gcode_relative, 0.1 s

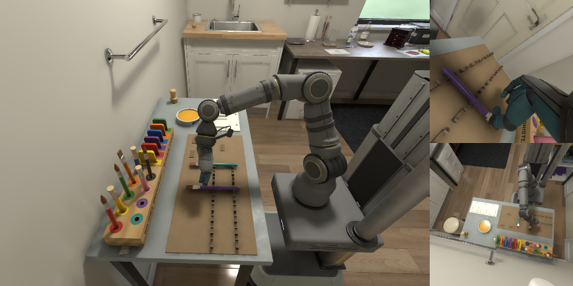R 459 57 66, 12 -1 -99, 0 100 -1, 12, tips 14 22 90, 14 57 92, 6 36 62. Base. Camera 424 461 577, 1 -75 -66, -100 -2 1

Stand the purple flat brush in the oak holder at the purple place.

G91 G1 X-1.5 Y-0.6 Z-7.4 A0.4 B1.6 C0.3 S12.5
